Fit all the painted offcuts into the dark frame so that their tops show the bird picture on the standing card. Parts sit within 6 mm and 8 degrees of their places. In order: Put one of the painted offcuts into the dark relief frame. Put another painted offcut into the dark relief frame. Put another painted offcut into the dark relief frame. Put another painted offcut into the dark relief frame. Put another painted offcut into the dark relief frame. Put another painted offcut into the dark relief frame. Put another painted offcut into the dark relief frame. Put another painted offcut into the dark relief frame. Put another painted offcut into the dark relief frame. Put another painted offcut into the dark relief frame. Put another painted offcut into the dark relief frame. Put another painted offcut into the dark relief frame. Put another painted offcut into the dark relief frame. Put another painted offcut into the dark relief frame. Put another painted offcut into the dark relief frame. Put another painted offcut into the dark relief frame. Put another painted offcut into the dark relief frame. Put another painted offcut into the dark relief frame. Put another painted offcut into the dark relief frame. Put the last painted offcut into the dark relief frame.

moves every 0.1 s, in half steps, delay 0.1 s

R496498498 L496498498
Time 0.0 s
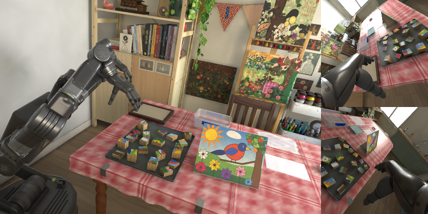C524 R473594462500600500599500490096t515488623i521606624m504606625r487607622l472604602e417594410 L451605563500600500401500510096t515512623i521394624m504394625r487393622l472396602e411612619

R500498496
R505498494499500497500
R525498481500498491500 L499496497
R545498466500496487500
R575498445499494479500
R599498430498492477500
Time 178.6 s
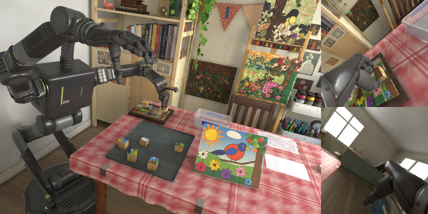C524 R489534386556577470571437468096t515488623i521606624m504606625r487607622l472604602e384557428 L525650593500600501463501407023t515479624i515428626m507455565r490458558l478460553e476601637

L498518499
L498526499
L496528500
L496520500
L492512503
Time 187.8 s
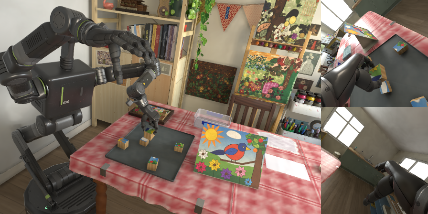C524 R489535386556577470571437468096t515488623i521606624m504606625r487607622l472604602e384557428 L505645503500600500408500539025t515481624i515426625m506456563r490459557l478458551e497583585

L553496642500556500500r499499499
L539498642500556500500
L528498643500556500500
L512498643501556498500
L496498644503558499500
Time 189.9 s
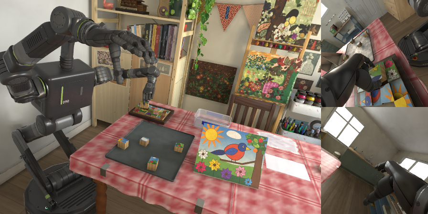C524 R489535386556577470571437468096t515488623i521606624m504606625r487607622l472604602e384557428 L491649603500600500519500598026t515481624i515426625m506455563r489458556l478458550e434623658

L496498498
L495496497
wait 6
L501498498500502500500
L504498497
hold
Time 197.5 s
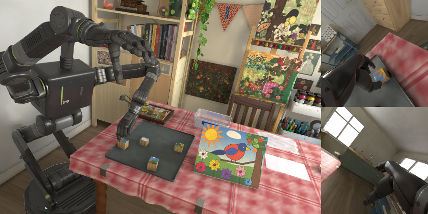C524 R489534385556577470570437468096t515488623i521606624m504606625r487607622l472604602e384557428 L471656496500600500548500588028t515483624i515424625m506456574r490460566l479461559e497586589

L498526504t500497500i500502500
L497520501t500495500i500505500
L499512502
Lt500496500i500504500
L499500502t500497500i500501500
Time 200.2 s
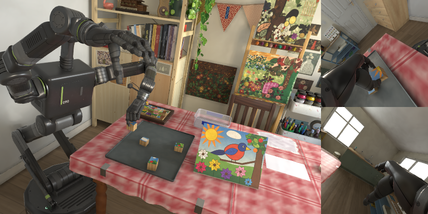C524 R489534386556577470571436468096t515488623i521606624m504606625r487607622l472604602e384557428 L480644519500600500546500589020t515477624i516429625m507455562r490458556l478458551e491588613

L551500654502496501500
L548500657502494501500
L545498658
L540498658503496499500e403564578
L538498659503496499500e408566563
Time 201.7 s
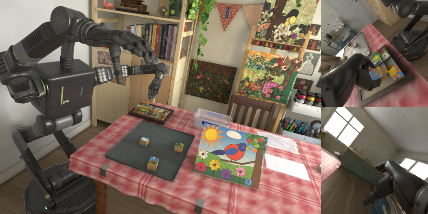C524 R489534386556577470571437468096t515488623i521606624m504606625r487607622l472604602e384557428 L501647624500600499536501593020t516477624i516429625m507455562r490458556l478458551e441615657

L499512515e496486503
Le497496501
hold
hold
hold
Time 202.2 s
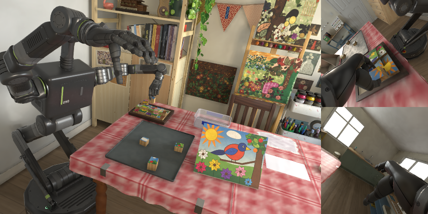C524 R489534386556577470571437468096t515488623i521606624m504606625r487607622l472604602e384557428 L502650627500600500535500594020t516477624i516429625m507455562r490458556l478458551e439612658

hold
hold
L499496497
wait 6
L496498500
L494500499498502499500
L494510499
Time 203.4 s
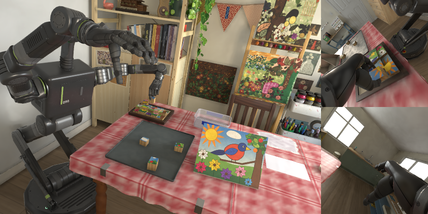C524 R489535386556577470571437468096t515488623i521606624m504606625r487607622l472604602e384557428 L502649627500600500535500594020t516477624i516429625m507455562r490458556l478458551e439612658

L496520498
L498528499
L498528499
L494520495
L492510489
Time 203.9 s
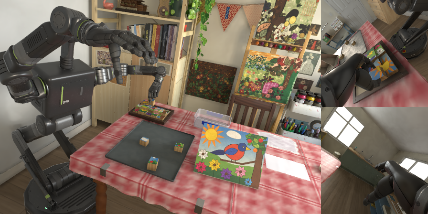C524 R489535386556577470571437468096t515488623i521606624m504606625r487607622l472604602e384557428 L501655627500600499536500593020t516477624i516429625m507455562r490458556l478458551e439612658

L491504491
L494504495
L496506498
L498506499
hold
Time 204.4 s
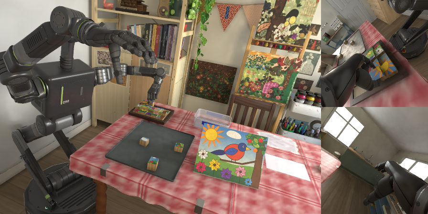C524 R489535386556577470571437468096t515488623i521606624m504606625r487607622l472604602e384557428 L500657626501600499536500593020t516478624i516430625m507455562r490458556l478458551e437612659

L498500499
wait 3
Lt501491498i501509498
Lt500499500i500501500
Lt500501500i500499500
Lt500501500i500498500
Lt500502500i500498500
Lt500503500i500497500
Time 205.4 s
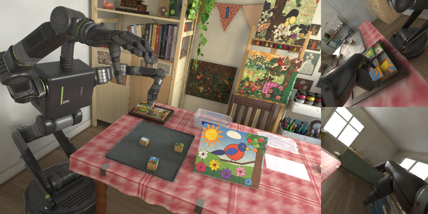C524 R489535386556577470571437468096t515488623i521606624m504606625r487607622l472604602e384557428 L500658625501600499536500593024t516480625i515427626m507455562r490458556l478458551e438612659

Lt500504500i500497500
Lt500503500m500501503r500501502l500501501
Lm500501507r500503503l500500503
Lm500501509r500502506l501502505
L497490501m500501507r500501504l500501503
L498474499501500503500m500500505r500500503l501502504
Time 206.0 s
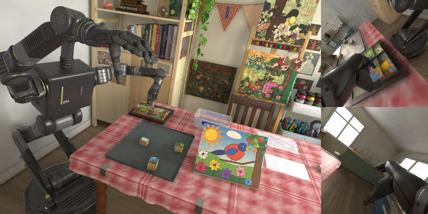C524 R489535386556577470571437468096t515488623i521606624m504606625r487607622l472604602e384557428 L500658625501600499536500593028t515483625i515424626m507457570r490460560l478460555e438612659

L498462490r500500502
L497458474r500500502l501501503
L495466445m500500501r500500502
L496480410r500500502l500500502e520502494
L496492377500502500500r500500502e534502489
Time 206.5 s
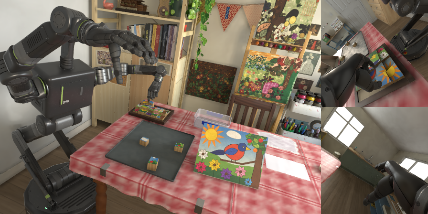C524 R489534386556577470571437468096t515488623i521606624m504606625r487607622l472604602e384557428 L500651619499600500536500593028t515483625i515424626m507457574r490460564l479461559e439611658

L494498353
L493498342500504500500r500500501
L493496337
L493496336498502499500
L493498336498502499500
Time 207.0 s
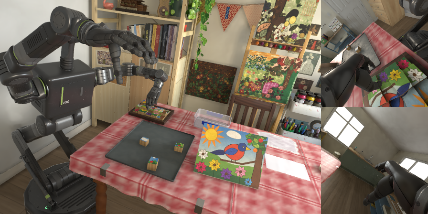C524 R489535386556577470571437468096t515488623i521606624m504606625r487607622l472604602e384558428 L500650585499600501538499592028t515483625i515424626m507457574r490460566l479461560e452609654

L493498336
L493498336498502499500
L493498336498502499500e605464408
L493498336496504498500e599464392
L495496336
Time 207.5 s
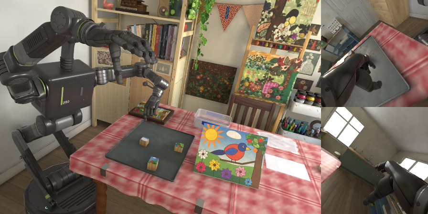C524 R489534386556577470571437468096t515488623i521606624m504606625r487607622l472604602e384558428 L499651546499600501540500592028t515483625i515424626m507457574r490460566l479461560e475602638

L494498338498502499500
L495504352
L495518374499502497500e552486385
L497526408
L499526446
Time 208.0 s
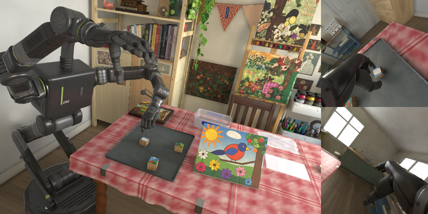C524 R489535385556577470571437468096t515488623i521606624m504606625r487607622l472604602e384557428 L498653513499600501542499591028t515483625i515424626m507457574r490460566l479461560e494597610

L500518476
hold
hold
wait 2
L498498499
L498500499
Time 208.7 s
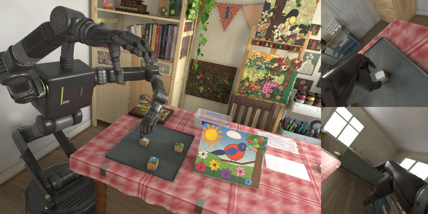C524 R489534386556577470571437468096t515488623i521606624m504606625r487607622l472604602e384557428 L498656508500600500542500591028t515483625i515424626m507457574r490460566l479461560e496597603

L496510500
L496522500498502499500
L497532501
L497534501t500497500i500503500
L499526502500500500500t500495500i500505500
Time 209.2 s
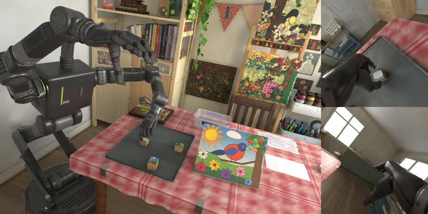C524 R489535386556577470571437468096t515488623i521606624m504606625r487607622l472604602e384557428 L498660508500600500543500590028t515483625i515424626m507457574r490460566l479461560e496599603

L497516501t500495500i500505500
Lt499495500i499505500
Lt499500500i499503500
Lt500494499i500507499l500500499
Lt501487497i502513497m500500497r500500497l501500497
Lt502482496i503517495
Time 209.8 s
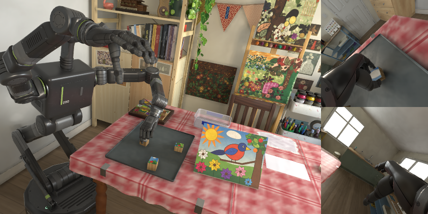C524 R489534386556577470571437468096t515488623i521606624m504606625r487607622l472604602e384557428 L498664508500600500543500590021t515479625i515429626m507457574r490460566l479461559e496600603

Lm500500497r500500497
Lt501481496i502518495m500500497r500500497l501500497
Lm500500497r500500497
Lm500500497
Lm500500497r500500497l500500498
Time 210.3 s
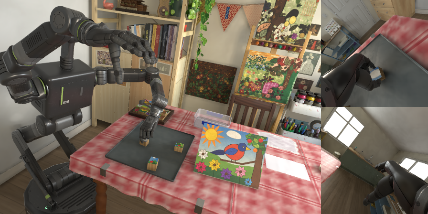C524 R489535386556577470571437468096t515488623i521606624m504606625r487607622l472604602e384557428 L498664508500600500543500590020t515478624i515430625m507457569r491460561l480461555e496600603

hold
Lm500500497r500499497l500499498
hold
hold
L499484502m500499498r499499499l500499499
L500466504500496500500
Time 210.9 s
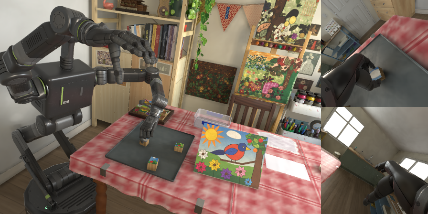C524 R489535386556577470571437468096t515488623i521606624m504606625r487607622l472604602e384557428 L498664508500600500543500590020t515478624i515430625m507457565r491460557l479460552e496600603

L502434514500488500500
L504414529500478500500m500499499r500498499l500499499e484462539
L512420550500462500500
L519442568500444500500
L523472584502432501500
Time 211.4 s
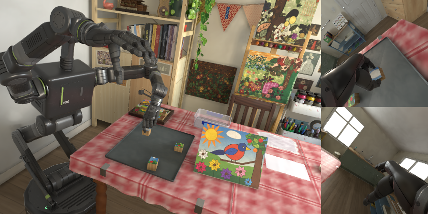C524 R489535385556577470571437468096t515488623i521606624m504606625r487607622l472604602e384558428 L500649514500600500526500596021t515478625i515430625m507455563r490458556l478458551e493595610

L524488591502426501500
L522498594502424501500
L522498594500422500500
L522498594500422500500
L520496593500422500500
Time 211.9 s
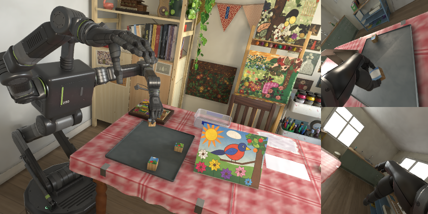C524 R489534386556577470571437468096t515488623i521606624m504606625r487607622l472604602e384558428 L506647536500600500467500594021t515478625i515430625m507455563r490457556l478458551e480598632

L518496593500422500500
L517496594503422499500
L515498595503422499500
L513498595502422501500
L511498594502422501500
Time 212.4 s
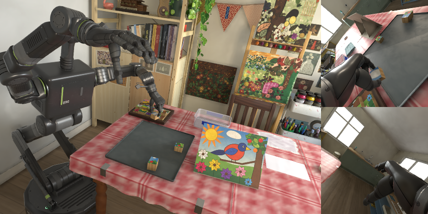C524 R489534386556577470571437468096t515488623i521606624m504606625r487607622l472604602e384558428 L510647558500600500417500556021t515478625i515430625m507455563r490457556l478458551e466605646

L508498595502422501500e462522520
L506498596502422501500e467520518
L504498595502422501500e473518514
L503496597502422501500e478512509
L502498598502422501500e481510507
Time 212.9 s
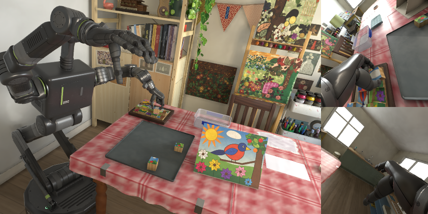C524 R489534386556577470571436468096t515488623i521606624m504606625r487607622l472604602e384557428 L512647580500600499400500497021t515478625i515430625m507455563r490457556l478458551e456610652

L500498598502422501500e481510509
L498498598502422501500e484508506
L496498598502422501500e490504502
L494498597504422502500e490498506
L495498595504422502500e492484507
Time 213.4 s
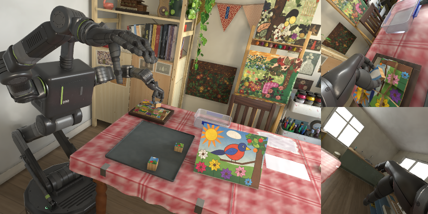C524 R489534386556577470571437468096t515488623i521606624m504606625r487607622l472604602e384557428 L512647603501600499421500438021t515478625i515430625m507455563r490457556l478458551e451613654

Re497496501 L495498590502426501500e490472506
L494502579501436503500e491468505
L495508562501450503500e493476506
L498510537502470501500e496482503
L498512519502484501500e500488500
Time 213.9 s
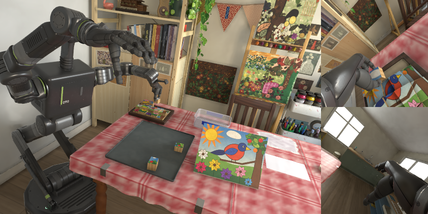C524 R489535386556577470571437468096t515488623i521606624m504606625r487607622l472604602e384557428 L511648622500600500462500408021t515478625i515430625m507455563r490457556l478458551e448609656

L497506507e500492500
L496502503500498500500
hold
L498498499
hold
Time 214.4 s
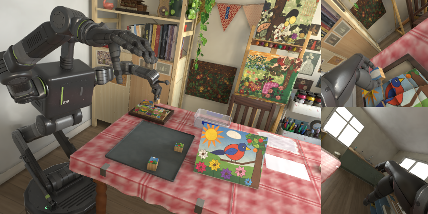C524 R489534386556577470571437468096t515488623i521606624m504606625r487607622l472604602e384557428 L511650623500600500466500406021t515478625i515430625m507455563r490457556l478458551e447607656

hold
hold
L496496498
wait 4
L498496499
hold
hold
L498498499
L501502498498500499500
L501510498e500490500
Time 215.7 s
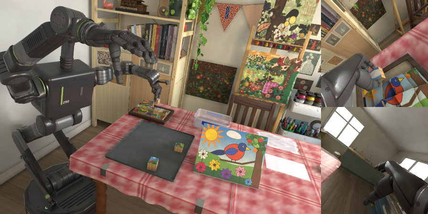C524 R489535386556577470571437468096t515488623i521606624m504606625r487607622l472604602e384557428 L511649623500600500466500406021t515478625i515430625m507455563r490457556l478458551e448607656

L498516499e496486503
L496522498
L496524500
L498528499
L498528499
